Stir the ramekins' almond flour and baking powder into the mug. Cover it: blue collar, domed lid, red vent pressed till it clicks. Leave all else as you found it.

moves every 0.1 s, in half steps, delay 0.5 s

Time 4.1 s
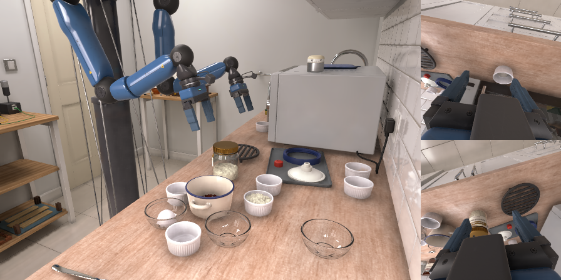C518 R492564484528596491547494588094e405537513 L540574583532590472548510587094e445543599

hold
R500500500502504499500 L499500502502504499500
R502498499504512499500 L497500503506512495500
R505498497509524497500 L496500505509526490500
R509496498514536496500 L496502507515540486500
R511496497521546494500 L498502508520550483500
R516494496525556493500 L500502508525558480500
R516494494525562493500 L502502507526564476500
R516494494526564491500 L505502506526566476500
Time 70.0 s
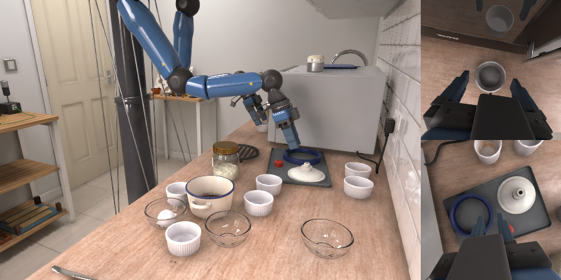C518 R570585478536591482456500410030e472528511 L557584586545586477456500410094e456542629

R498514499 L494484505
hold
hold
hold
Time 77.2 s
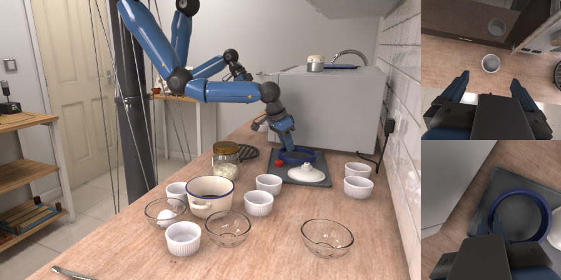C518 R569589499539591512530500405014e469531513 L548563591545586477455500410094e452541631

R433454401500542500500
R433458401499544502500
R431462400499546502500
R430472398500546500500
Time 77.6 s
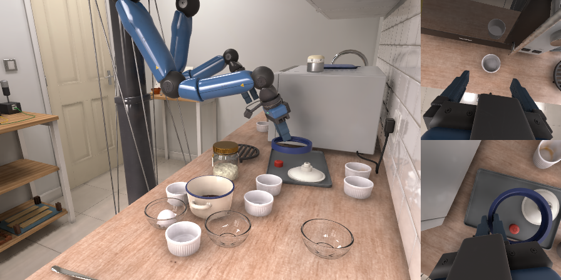C518 R560576486541591504511500401014e461534511 L548563591545586477455500410094e452541631

R428482397500544500500
R428498397499544502500
R428512397499546502500
R428524397498546499500
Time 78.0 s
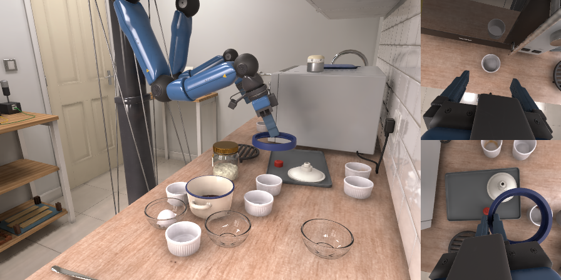C518 R543566462539591489473500404014e455536508 L548563591545586477455500410094e452541631

R429532402498544499500
R438534415499538502500
R449530426499532502500
R461522447498524499500
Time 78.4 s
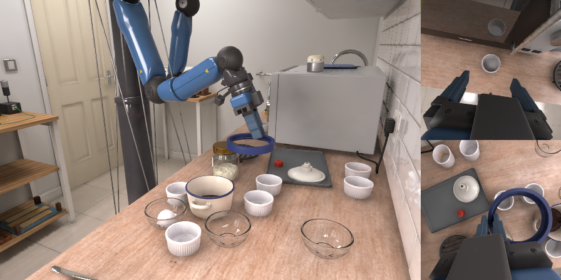C518 R529564442534592478446500416014e451536503 L548563591545586477455500410094e452541631

R474514467498516499500
R487506486499508502500
hold
hold
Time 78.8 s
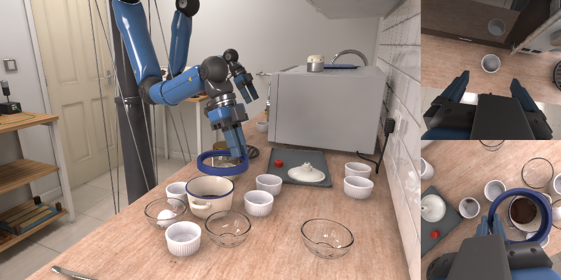C518 R514571422526592469423500436014e448536498 L548563591545586477455500410094e452541631

hold
hold
hold
R501504498
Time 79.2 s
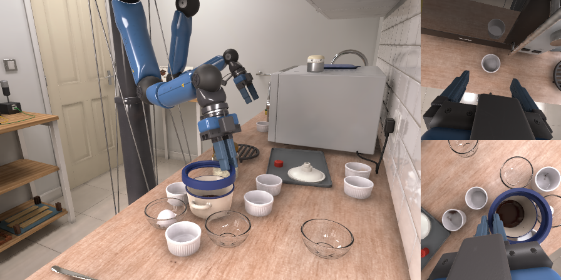C518 R509574415522591466417500445014e448535497 L548563591545586477455500410094e452541631

R501508498
R501512498
R501516496
R501520496
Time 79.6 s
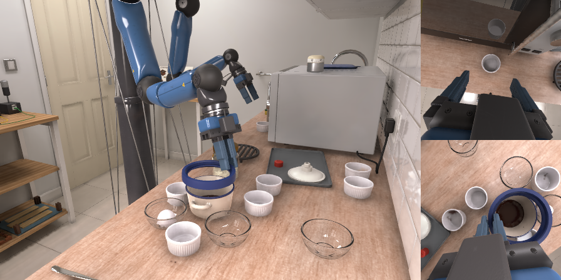C518 R510574416522592466417499445014e448535497 L548563591545586477455500410094e452541631

R501520498
R500516500
R500512500501500498500
R500508500
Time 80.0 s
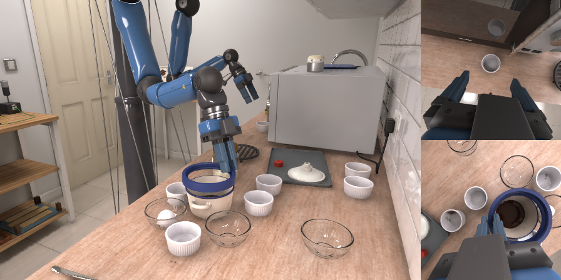C518 R510576415522592466417499445014e448535497 L548563591545586477455500410094e452541631

R500506500
hold
hold
hold
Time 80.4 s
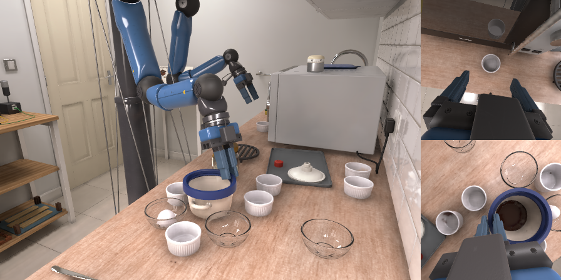C518 R510580415522592466417500445014e448535497 L548563591545586477455500410094e452541631

R500500500
hold
hold
R500500500
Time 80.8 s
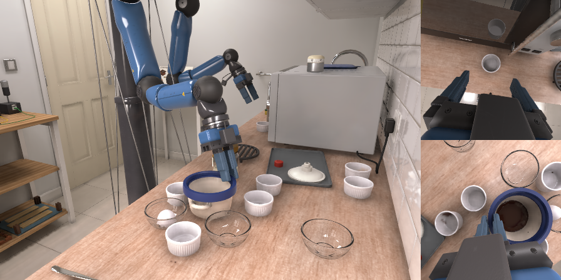C518 R510581414523591466417500445014e448535497 L548563591545586477455500410094e452541631

R500502500500500500520
R499502502
R499504502
hold
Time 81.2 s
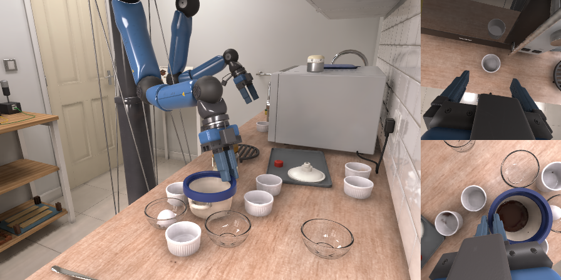C518 R510581414523591466417500445014e447535497 L548563591545586477455500410094e452541631

hold
hold
hold
hold
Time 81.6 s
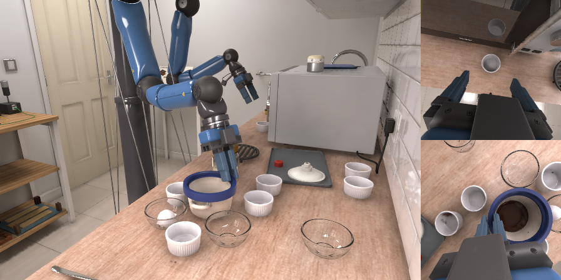C518 R510581415523591466417500445014e447535497 L548563591545586477455500410094e452541631

hold
hold
R499498502
R499496502
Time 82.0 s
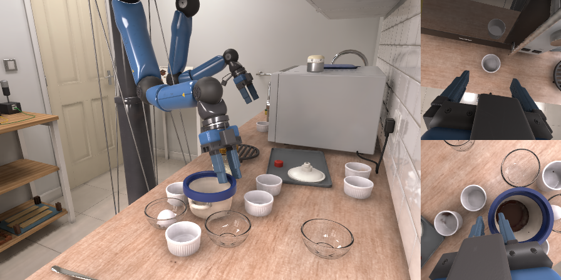C518 R510582415523591466417500445034e447535497 L548563591545586477455500410094e452541631

R501488502499500502500
R500472506
R509462513500498500518
R522460525500492500500
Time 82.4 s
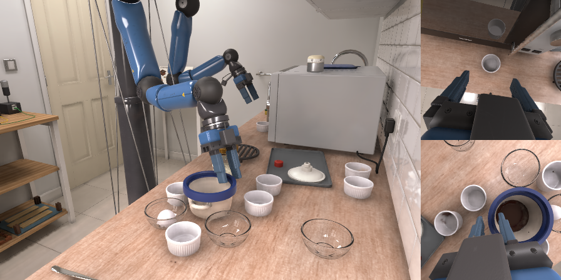C518 R510581415523591466417500445034e447536497 L548563591545586477455500410094e452541631

R541462537500488500500
R562474550500482500500
R579486559500478500500
R590498564500476500500
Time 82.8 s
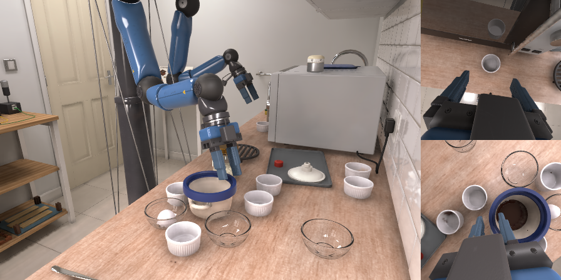C518 R510577416522591466417500445034e448536497 L548563591545586477455500410094e452541631

R597504568500474500500
R597506568500474500500
R595502568501474498500
R595504568502474499500
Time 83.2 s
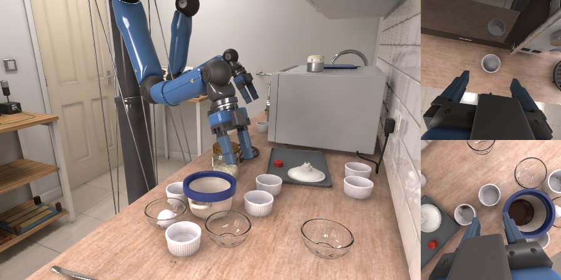C518 R521571425526591469424499436052e452535499 L548563591545586477456500410094e452541631

R591504565501476498500
R579502557500478500500
R562502545500482500500
R543500531501488498500
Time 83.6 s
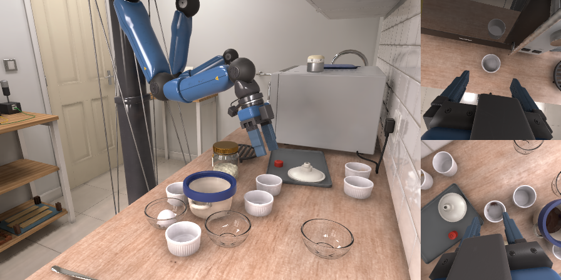C518 R542571439531591474437499422052e461532501 L548563591545586478456500410094e452541631

R523500519501494498500
R510500507
hold
hold
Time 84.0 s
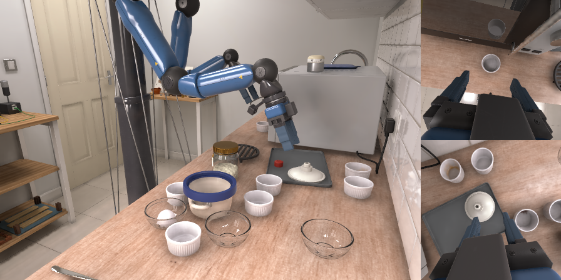C518 R561572453535592480452499412052e471526502 L548563591545586477456500410094e452541631

R501506498
R505516497
R509528497
R512538493500498500500
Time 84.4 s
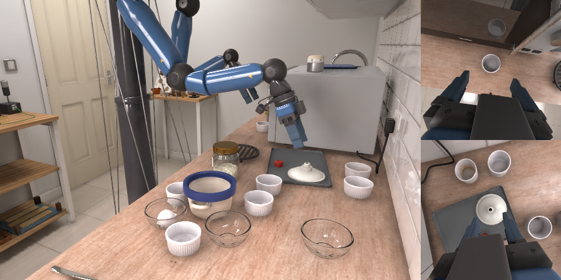C518 R566573456537591482456500410052e473525502 L548563591545586477455500410094e452541631

R515546492
R515550492
R514544494
R510534495
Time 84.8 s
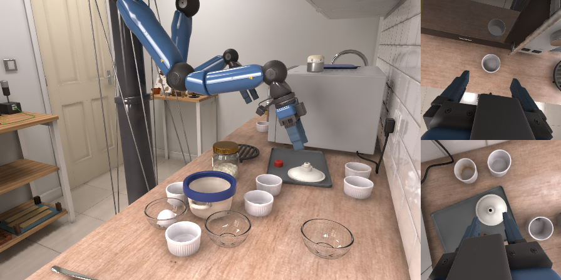C518 R567575456537591482456500410052e474524502 L548563591545586477455500410094e452541631

R507520498
R502512499
hold
hold
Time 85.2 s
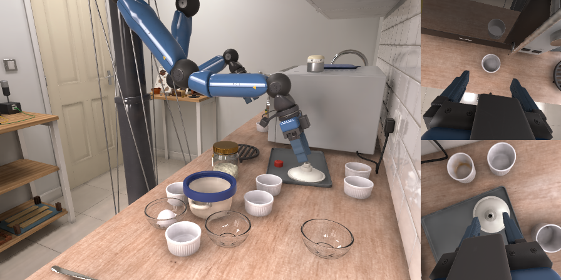C518 R570585454537591482456500410052e478521499 L548563591545586477455500410094e452541631

R500500500500500500460
R500500500500500500460
R500498500500500500460
hold
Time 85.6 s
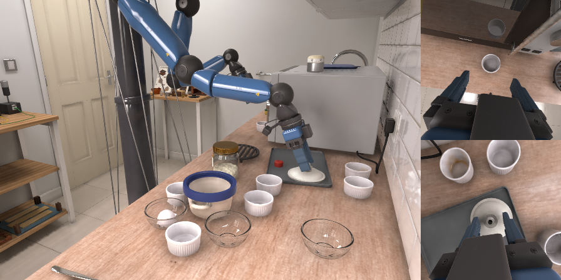C518 R572590453537591482456500410052e480519498 L548563591545586477455500410094e452541631

R500500500500500500464
hold
hold
hold
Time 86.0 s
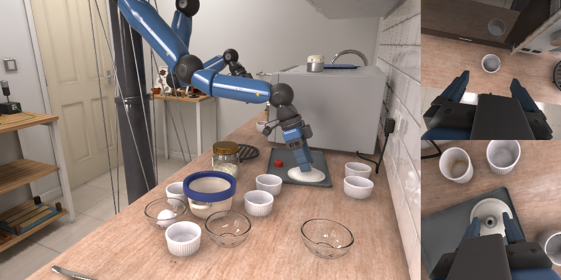C518 R572590453537591482456500410043e480519498 L548563591545586477455500410094e452541631

hold
hold
R500492500
R498484499
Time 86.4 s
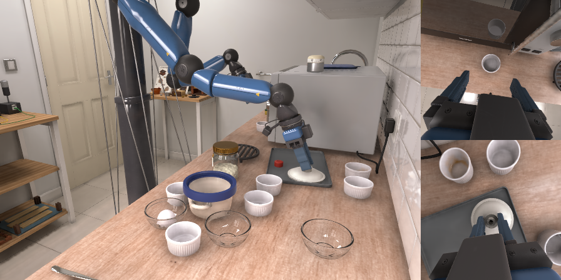C518 R572590453537591482456500410030e480518498 L548563591545586477455500410094e452541631

R492468498500502500500
R486456492500504500500
R469448478500506500500
R448448466500510500500
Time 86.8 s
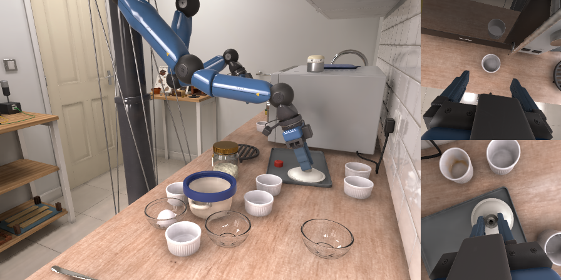C518 R572590453537591482456500410030e480519498 L548563591545586477455500410094e452541631

R426456453500514500500
R412464445500518500500
R404468438502520501500
R402470436501520502500
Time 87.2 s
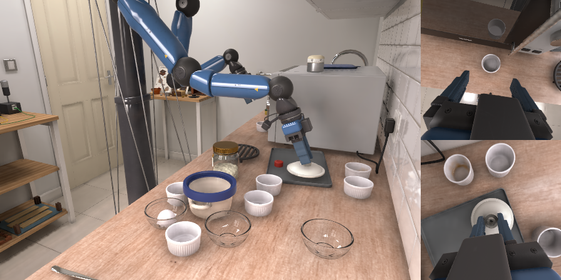C518 R570582452536591481455500411030e476522499 L548563591545586477455500410094e452541631

R400472435499520502500
R398472436498522499500
R398476436500522500500
R398482434499520502500
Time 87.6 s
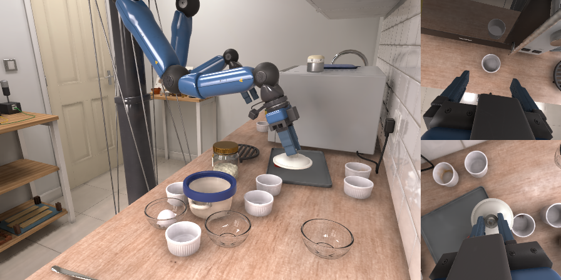C518 R550572440534591477443501418030e465529498 L548563591545586477455500410094e452541630

R398488434499520502500
R400494437499522502500
R411498442500520500500
R424500453500516500500
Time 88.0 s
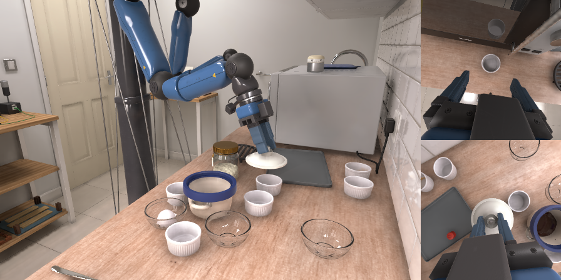C518 R530566428530591473432501427030e455533496 L548563591545586477455500410094e452541630

R445500467499510502500
R466500480499506502500
R484500489500504500500
hold
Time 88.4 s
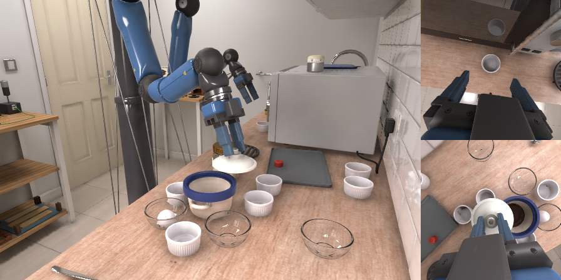C518 R508564414525591468422500438030e447534494 L548563591545586477455500410094e452541631

hold
hold
hold
R500506500
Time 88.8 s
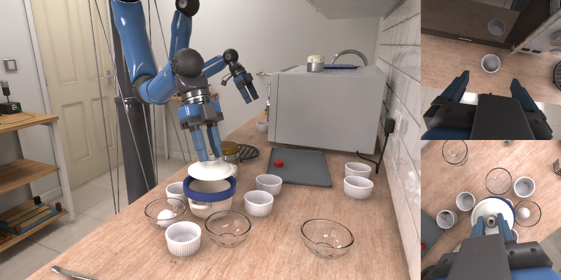C518 R497564407523592467417500444030e445534492 L548563591545586477455500410094e452541631

R500512500498500499500
R499518502
R501522502498500499500
R502524501
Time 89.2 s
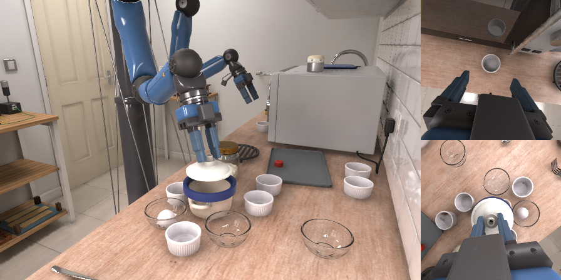C518 R497564407523592467417500444030e445534492 L548563591545586477455500410094e452541631

R500524500
R500520500
R499514502
R499510502
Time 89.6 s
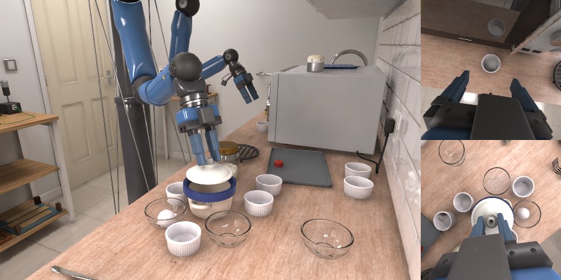C518 R497567407523591466417500444030e444535494 L548563591545586477455500410094e452541631

R500506500
hold
hold
hold
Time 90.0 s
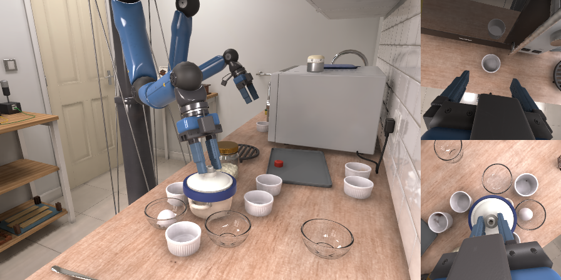C518 R497572407523591466417500444030e443536495 L548563591545586477455500410094e452541631

R500504500500500500526
hold
hold
hold
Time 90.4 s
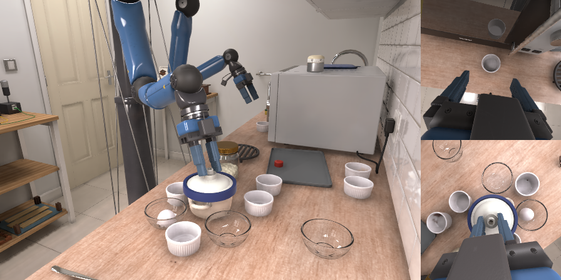C518 R497573407523591465417500444030e443536495 L548563591545586477455500410094e452541631

hold
hold
hold
hold
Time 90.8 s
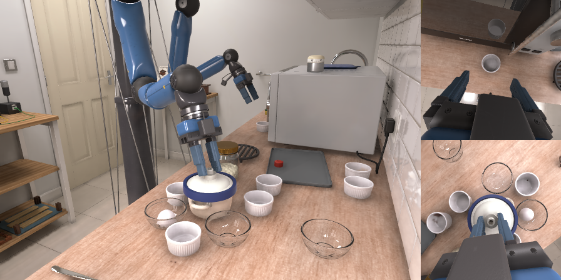C518 R497573407523591465417500444039e443536495 L548563591545586477455500410094e452541631

R498496501
R498494501
R499484504
R502468509
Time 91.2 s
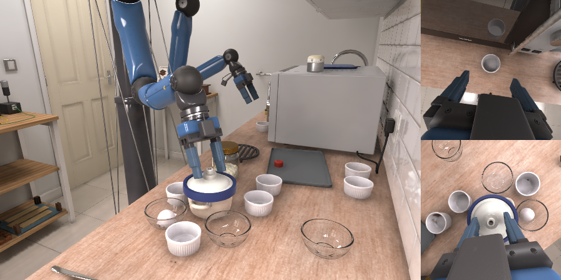C518 R497574407523591465417500444056e443536495 L548563591545586477455500410094e452541631

R508460521500496500490
R522460540500492500500
R537472559500488500500
R553488574500484500500
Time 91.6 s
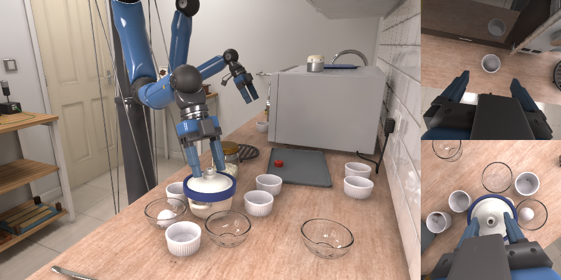C518 R497573408523591465417500444056e443536495 L548563591545586477455500410094e452541631

R566500586502482501500
R573508592502480501500
R575512593500478500500
R574516595500478500500
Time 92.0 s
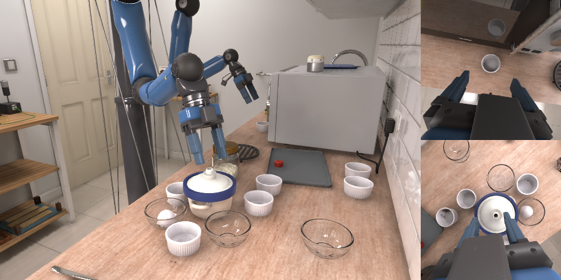C518 R501565414525591466419500441056e444537498 L548563591545586478455500410094e452541631

R574516595502478501500
R573518592502478501500
R573522592501480498500
R573524592501480498500
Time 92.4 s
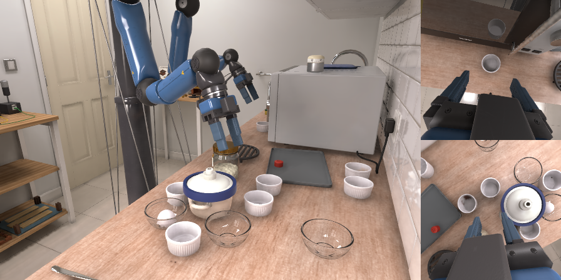C518 R516565433529591470429499430046e446538505 L548563591545586478456500410094e452541631

R566526586502480501500
R557522575502482501500
R546516557501486498500
R530512538501492498500
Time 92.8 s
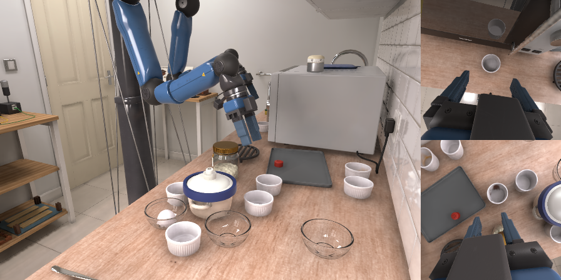C518 R532569454533591475441499419046e450538511 L548563591545586478456500410094e452541631

R517506522500496500500
R506502508
hold
hold
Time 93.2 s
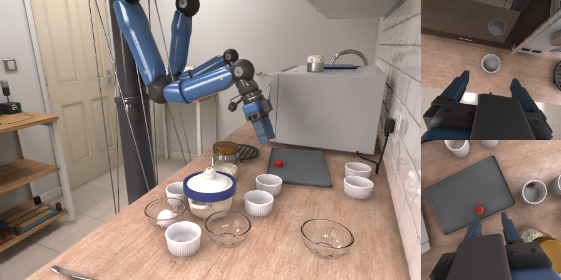C518 R547575473536591481454499411046e454538514 L548563591545586477456500410094e452541631

R501506498
R505516497502498499500
R509528497
R512538495
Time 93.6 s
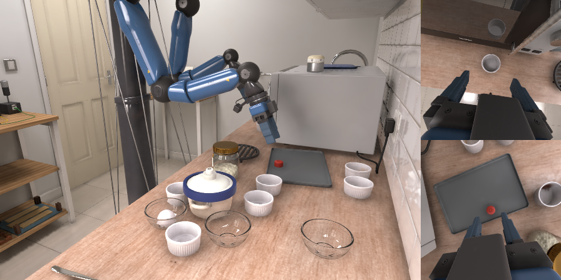C518 R550576476536591481455499410046e455537514 L548563591545586477455500410094e452541631

R514546494
R515550492
R512544493
R510534495
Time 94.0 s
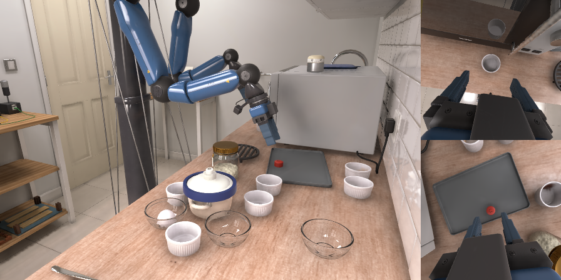C518 R551579475537591483456500410046e456537514 L548563591545586477455500410094e452541631

R507522498
R502512499
hold
hold
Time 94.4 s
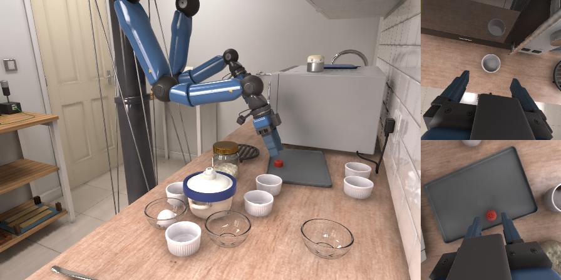C518 R554589474537591483456501410046e458536513 L548563591545586477455500410094e452541631

R500498500500500500460
R500500500500500500460
R500500500500500500460
hold
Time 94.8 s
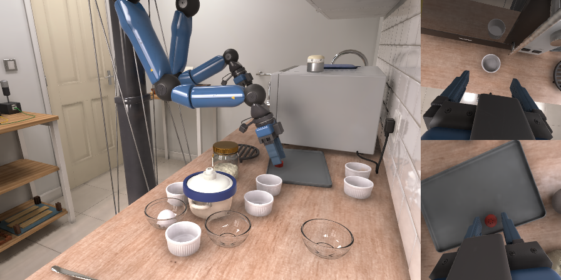C518 R555593473537591483456501410046e459535512 L548563591545586477455500410094e452541631

R500500500500500500460
R500498500500500500471
hold
hold
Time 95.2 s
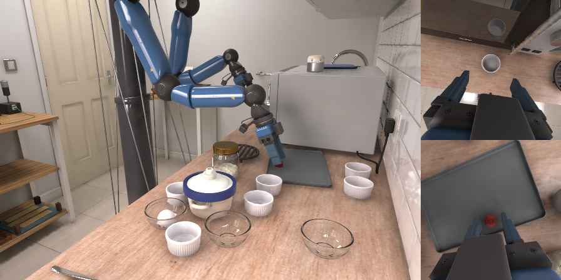C518 R555593473537591483456501410046e459535512 L548563591545586477455500410094e452541631

R500500500
hold
hold
hold
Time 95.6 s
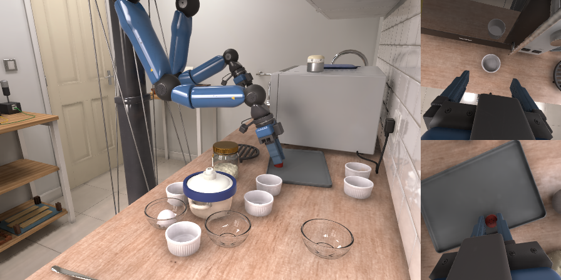C518 R555593473537591483456501410027e459535512 L548563591545586477455500410094e452541631

hold
R499492502
R498482499
R493468494500502500500
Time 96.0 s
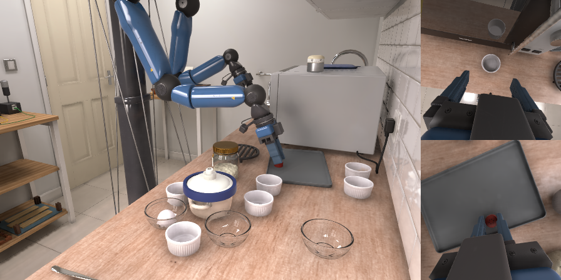C518 R555593473537591483456501410027e459535512 L548563591545586477455500410094e452541631

R487458486
R476450470500506500500
R460446453500512500500
R443452433500516500500
